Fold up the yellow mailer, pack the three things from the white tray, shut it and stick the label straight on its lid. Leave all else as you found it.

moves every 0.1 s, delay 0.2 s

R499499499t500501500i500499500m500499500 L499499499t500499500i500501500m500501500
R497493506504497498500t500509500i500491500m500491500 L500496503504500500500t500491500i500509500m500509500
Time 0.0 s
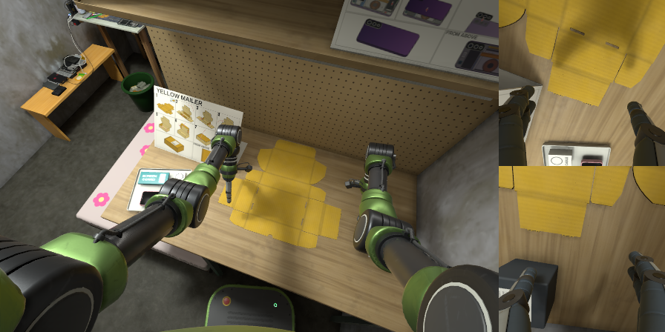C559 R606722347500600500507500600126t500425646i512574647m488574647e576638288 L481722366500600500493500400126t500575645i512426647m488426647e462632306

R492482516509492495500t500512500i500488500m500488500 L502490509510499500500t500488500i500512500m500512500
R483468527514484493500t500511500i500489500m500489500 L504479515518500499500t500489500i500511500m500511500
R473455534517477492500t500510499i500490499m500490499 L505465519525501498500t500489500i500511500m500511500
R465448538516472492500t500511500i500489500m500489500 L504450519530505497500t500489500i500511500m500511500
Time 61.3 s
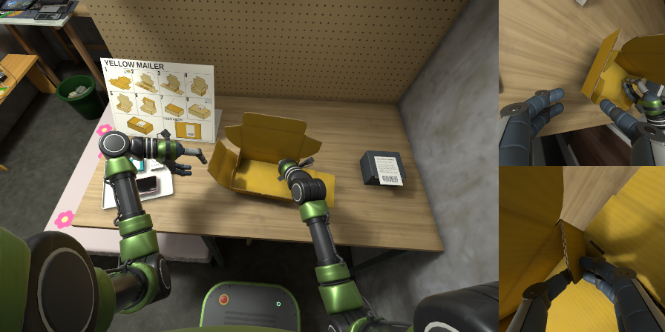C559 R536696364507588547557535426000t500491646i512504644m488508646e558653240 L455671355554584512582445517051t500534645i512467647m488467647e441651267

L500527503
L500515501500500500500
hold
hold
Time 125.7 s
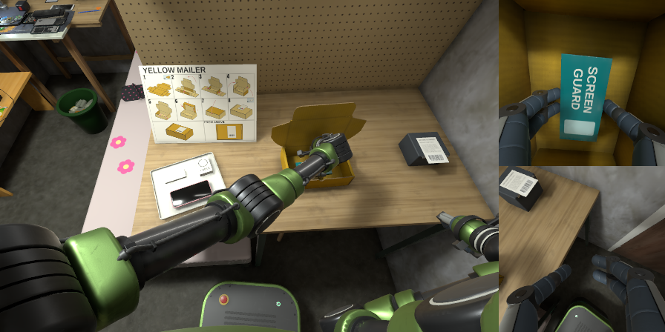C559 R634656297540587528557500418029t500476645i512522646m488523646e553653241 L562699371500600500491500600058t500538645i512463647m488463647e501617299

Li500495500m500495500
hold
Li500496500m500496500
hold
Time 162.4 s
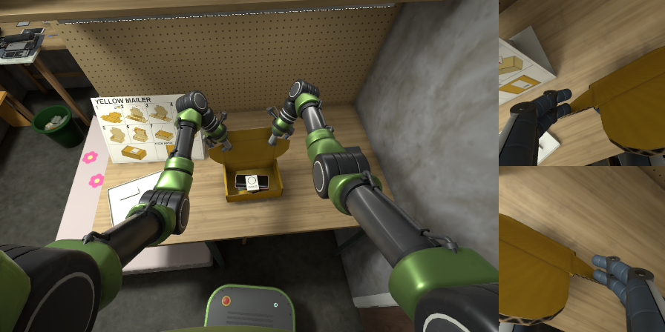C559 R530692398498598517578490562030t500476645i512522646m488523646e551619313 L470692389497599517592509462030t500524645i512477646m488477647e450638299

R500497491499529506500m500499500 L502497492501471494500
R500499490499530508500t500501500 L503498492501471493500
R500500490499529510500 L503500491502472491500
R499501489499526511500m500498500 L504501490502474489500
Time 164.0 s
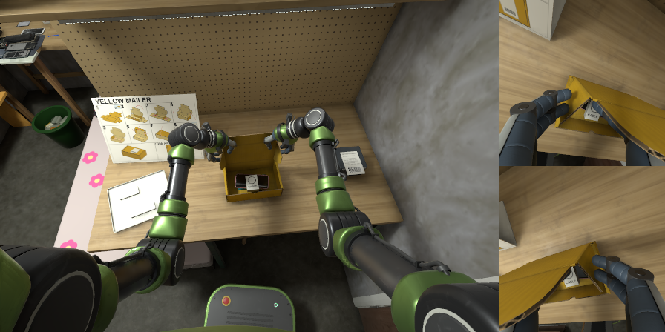C559 R527692389482597519598520491030t500476646i512522646m488524647e556639290 L476693382513596523591479536030t500524645i512477646m488475646e448649276

R497502494500498501500t500507499i500496500m500498499 L504502495501502499500t500495500i500505500m500500501
R494504489500497503500m500499499 L507504491502503498500m500499500
R492505488501496503500t500505500i500496500m500499500 L510505491502504497500t500495500i500505500
R491504490501497503500t500504500i500496500m500499500 L511503493501503497500t500495500i500505500
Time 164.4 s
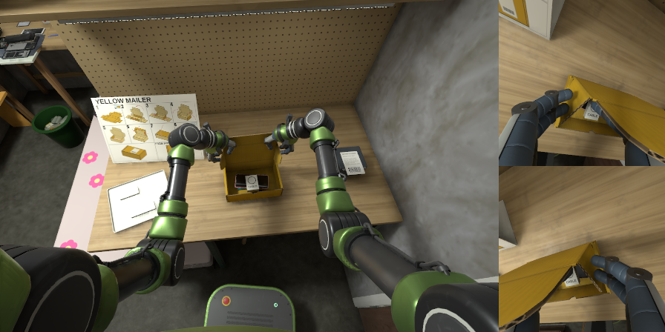C559 R526693388480596519597521492024t500481645i512520646m488525647e556640289 L476693381514596524591478534026t500520645i512481647m488474647e448649275

R490502494501497502500t500504500i500499500m500499500 L510501497t500495500i500505500
R490501496500498501500t500505500i500499500m500499500 L509501499500501499500t500495500i500501500m500501500
Rt500504500 L507501500t500495500i500501499
R494502498t500504500i500498499 L505501500t500495500
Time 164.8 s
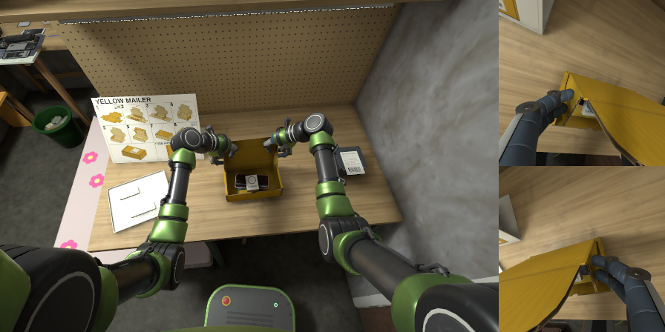C559 R524693386477595519597524494021t500485645i512522647m488525647e556641288 L479694380517596524592476532021t500515645i512481648m488473647e448650274

Rt500504500 Lt500495500i500503499
Rt500504500i500497499 Lt500495500i500503499
Rt500504500i500498499 Lt500495500i500502499
Rt500501499i500496499m500497499 Lt500495498i500507498m500506499
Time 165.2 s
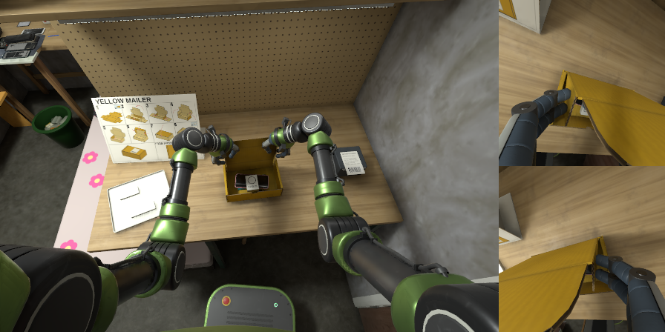C559 R522694386477596519597524495018t500491645i512527647m488526647e555641288 L480694380517596524592476532017t500508645i512477647m488473647e448650274

Rt500508495i500489497m500490497 Lt500489494i500514496m500513497
Rt500515491i500483495m500484495 Lt500484489i500520493m500519494
Rt500516490i500481494m500483494 Lt500487491
Rt500511494i500483495m500487496 Lt500490495i500518494m500512496
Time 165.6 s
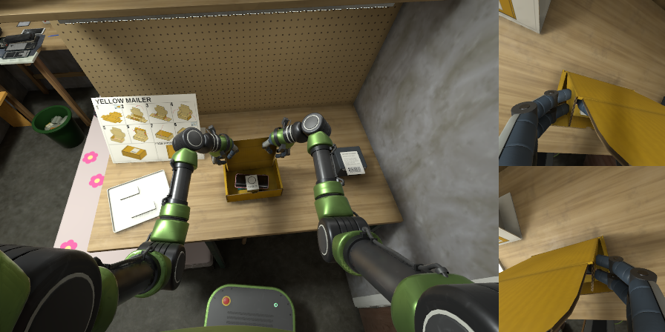C559 R522694386477596519597524495006t500499641i512524646m488520645e555641287 L480694380517596524592476532000t500498641i512480646m488481645e449650274

R499499498t500508496i500483495
Lt500491495
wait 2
R499502494t500509495 L502502495
R500505489 L503505490
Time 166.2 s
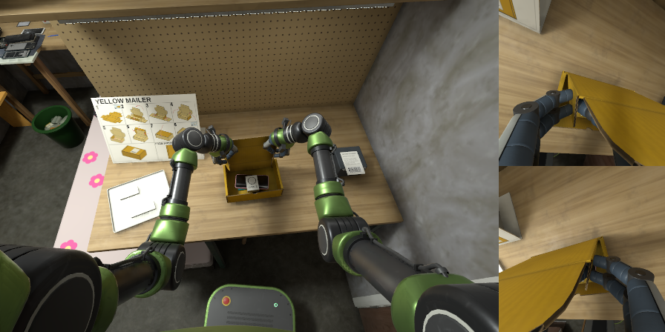C559 R522694385477596519597524494000t500502640i512522646m488517644e555641287 L480694380517596524592476532000t500498641i512481646m488482645e448650274

R501510482505499501500m500490497 L504509483505501500500
R501514477510499502500 L505513478511501501500
R501518474518499503500 L506518475518501502500
R501521473524499503500m500489496 L506521474524501503500
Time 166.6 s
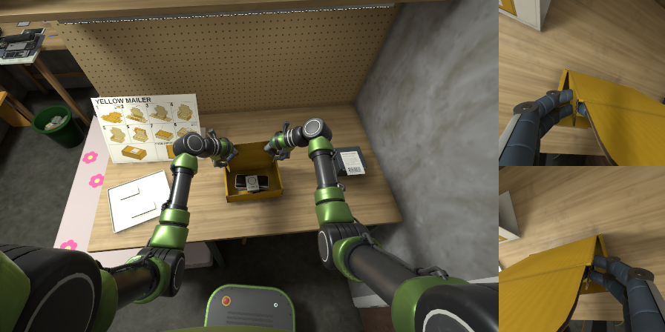C559 R523696381477594524597525496000t500503640i512522645m488517645e556644281 L481696375516594529592475530000t500498640i512482645m488482645e448651267

R501525473528499504500 L506525474528501503500
R501529474530499504500 L506528475531501503500
R501531478531499504500 L505530478531501503500
R500531481530499504500 L504531482530500503500
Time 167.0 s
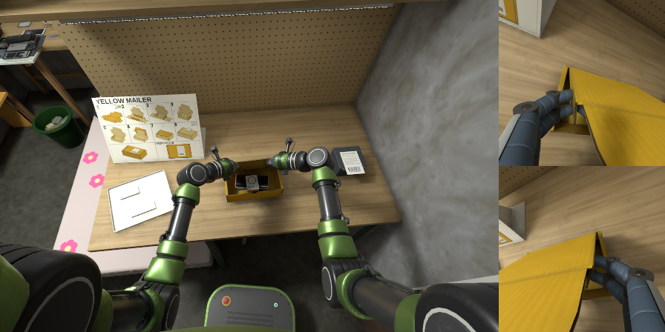C559 R524702375474584547596528503000t500503640i512522645m488517645e556650267 L482702369513584553593471522000t500498640i512481645m488483645e447653254

R500530484528499504500 L503530485527500503500
R499529487526499504500 L502530487525500503500
R499523490520500503500 L501524491520500503500
R499514494512500501500 L500515495
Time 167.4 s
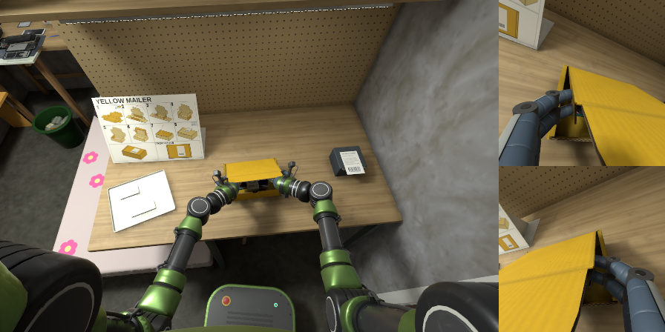C559 R525712369469558575594530515000t500503640i512522645m488517645e557653250 L483712363510558581595469510000t500498640i512481646m488483645e444652238

hold
hold
R497501499
hold
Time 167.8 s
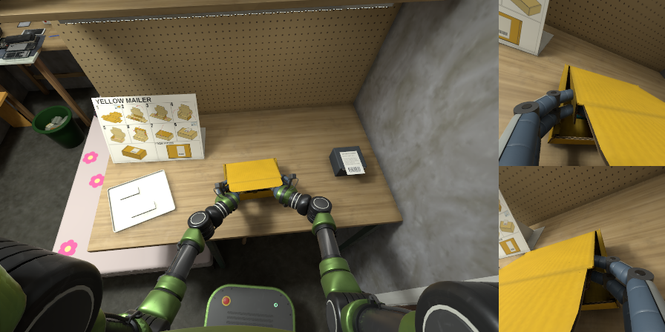C559 R525715368470549581594529517000t500503640i512521645m488517645e557653249 L483715362508549587595471508000t500498640i512482646m488483645e444652238

Lt500493496i500512496m500507498
Lt500497499i500504499m500502499
Lt500501500i500499500m500499500
Lt500502500i500498500m500498500
Lt500504500i500497500m500497500
Lt500505500i500497500m500497500
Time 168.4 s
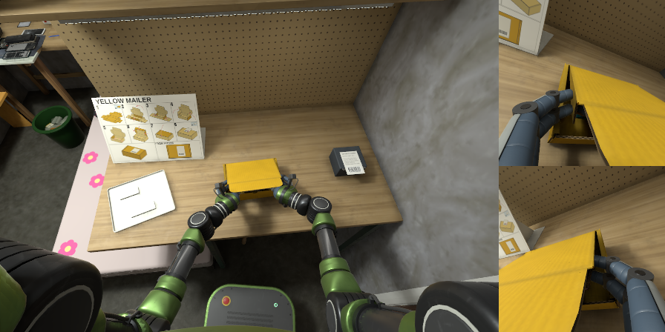C559 R525715368470549582594529517000t500503640i512521645m488517645e557653249 L483715362508549587595470508002t500499641i512480646m488481645e444652238

Lt500518503i500493500m500491500
Lt500519504i500492500m500491501
Lt500517504i500492501m500491501
Ri500487496m500488495 Lt500512502i500497500m500493501
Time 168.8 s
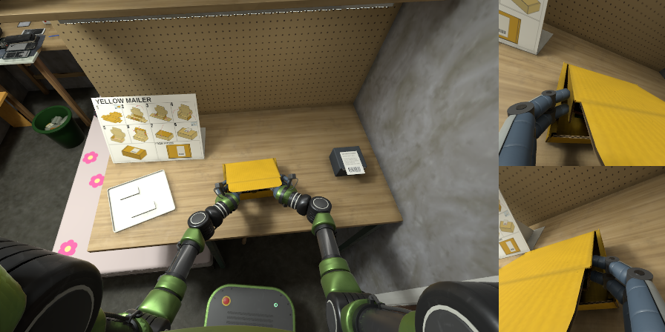C559 R525715368470549581594529517000t500502640i512520645m488517645e557653249 L483715362509549586595470507024t500514643i512473646m488472646e444652238

L500499498i500503500m500496501
L499495491t500503501i500505500m500498501
L497490482
L493486473t500497500i500502500m500502500
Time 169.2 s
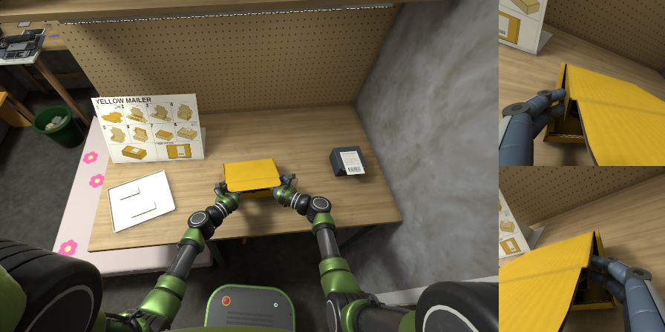C559 R525715368469550581594529517000t500502640i512519645m488517645e557653249 L483715361509549587595470507037t500524645i512470646m488470646e444652238

Rt500510494i500490497 L487484468t500489496i500508498m500509498
L470485473499501500500t500483493i500513496m500516496
L454487483497503501500t500484493i500514496m500516496
L447488493492507502500t500510503i500499501m500501501
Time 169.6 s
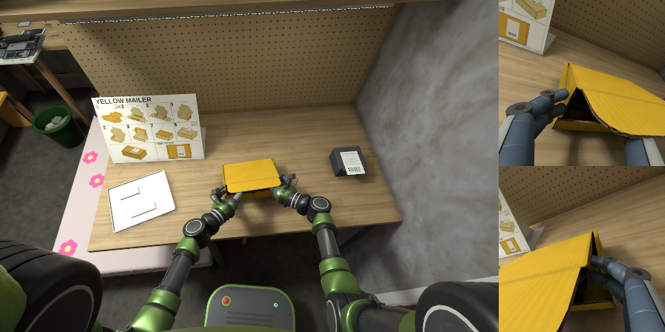C559 R525715368469550581594529518000t500502640i512518645m488517645e557653249 L480711353509550586595470507027t500518644i512475646m488473646e442651229

L449487500487512503500t500518506
L456485508480517506500t500516506i500493503m500494503
L462483515474520510500t500505501
L471479523468520514500
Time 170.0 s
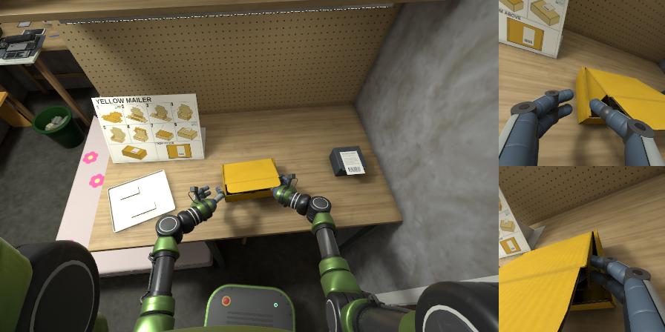C559 R525715368469550581594529518000t500502640i512518645m488517645e557653249 L464706351517557580596472500027t500523645i512479646m488479646e449649225

L481476529464517518500
L499474537463510520500
L519473541466504520500
L541477540474499516500
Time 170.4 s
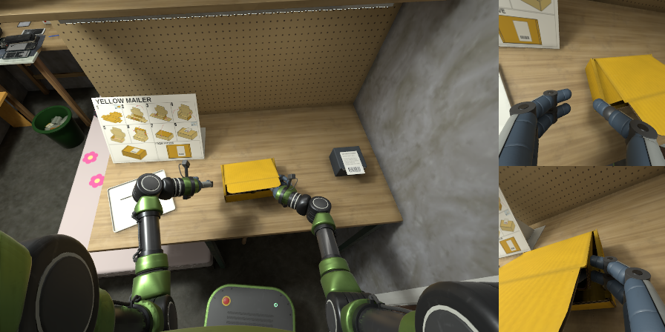C559 R525715367469550581594529518000t500502640i512518645m488517645e557653249 L456699359518588544598487485030t500524645i512477647m488477647e446653253

L557484535484497511500
L567493528492497506500
L570501523
L569513519
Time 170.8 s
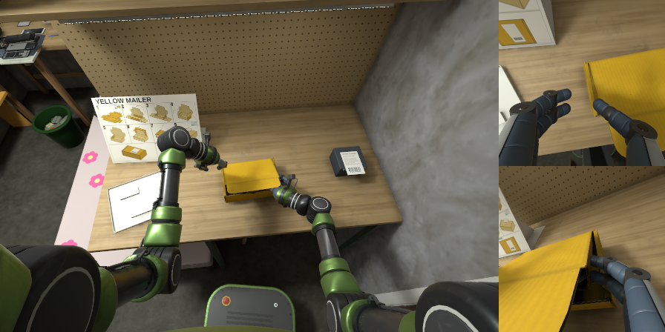C559 R525715367469550581594529518000t500502640i512518645m488517645e557653248 L469694370503597522599499488030t500524645i512477647m488477647e447650272

L564523517
L553530512
L541531508
L528527504
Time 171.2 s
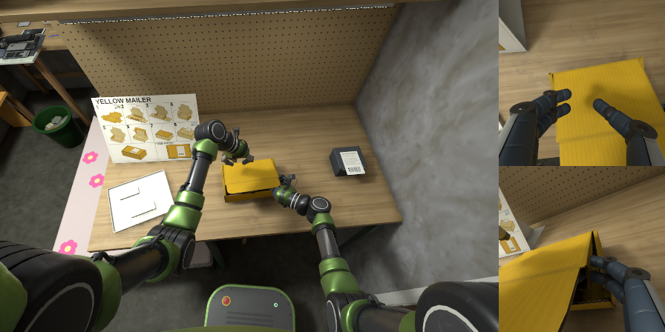C559 R524715367469550581594529518000t500502640i512518645m488517645e557653248 L494700378501598520599501489030t500524645i512477647m488477647e455646284

L518521503
L509513500
L504506500
hold
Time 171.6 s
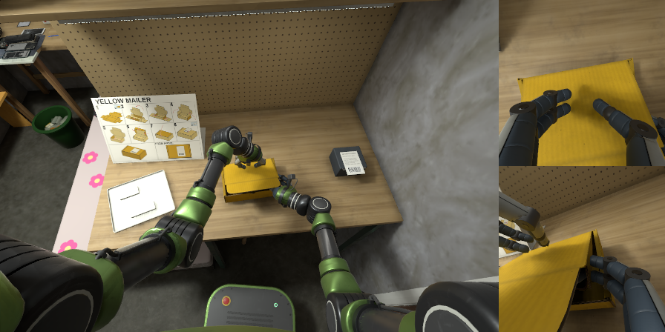C559 R524715367469550581594529518000t500502640i512518645m488517645e557653248 L502709379502598521599500489030t500524645i512477647m488477647e458644287

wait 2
Rt500509495i500493498m500490496
Rt500503499i500498500m500496499
R500499498t500499500i500501500m500501500
R503495492t500498500i500501500m500501500
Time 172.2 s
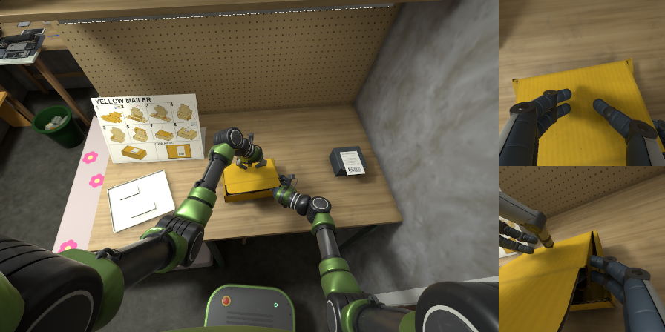C559 R524715367469550581594529518000t500502640i512518646m488518645e557653248 L502709380502598521599500489030t500524645i512477647m488477647e458644288

R508490484
R514486475
R521484473500499500500i500499499
R536486481498494499500t500502499i500497500
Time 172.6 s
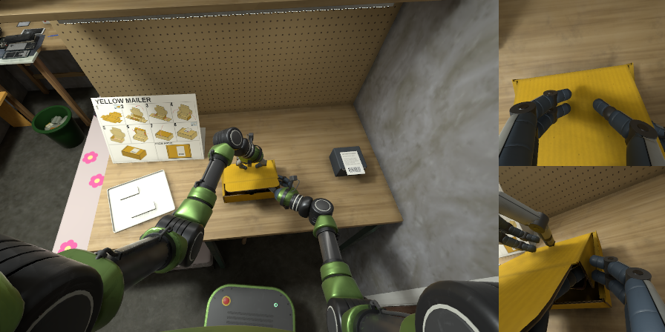C559 R526713364469550581594529518004t500498641i512519646m488520645e557653245 L502709379502598521599500489030t500524645i512477647m488477647e458644287

R549489491496488497500i500495500
R554492497494480490500t500503498i500495500
R551493497493473481500t500504498m500498499 L500500500
R541493494493469474500 L500503497
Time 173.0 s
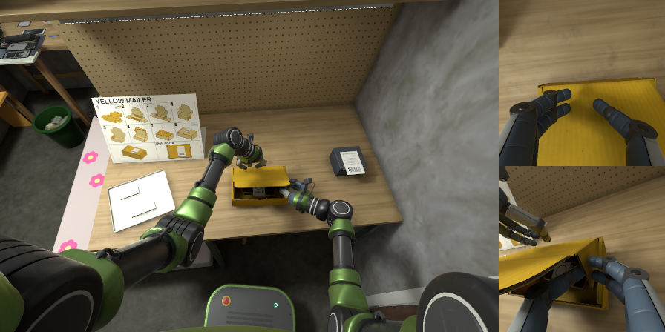C559 R541709358461554575592526529003t500498642i512516646m488520645e557653244 L502709380502598521599500489030t500524645i512477647m488477647e458644288

R531493491494467470500t500505498i500497499 L500507493500499500500
R520493490496468467500t500505497i500496499m500497500 L501510491
R512493489498469465500t500506496i500494498m500495500 L501511491
R506493489502470464500t500507495i500492498m500494500 L500512492
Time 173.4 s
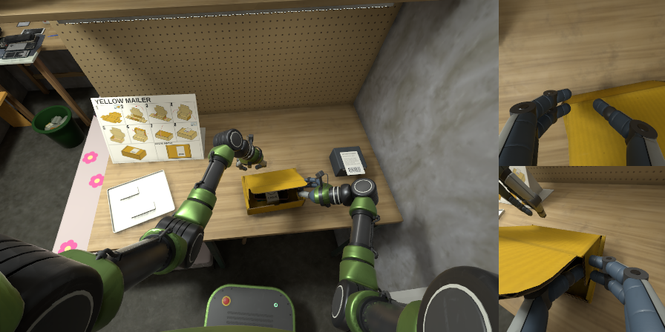C559 R552707355457571556580500561004t500497642i512518646m488518644e561652254 L502711378502598521599500490030t500524645i512477647m488477647e458645286

R502494489505471464500t500509495i500490498 L500512493
R498495487507471465500t500509495i500489498 L500513494
R493495486508470466500t500510495i500488497 L500512496
R485494484508469466500i500486496 L500508496
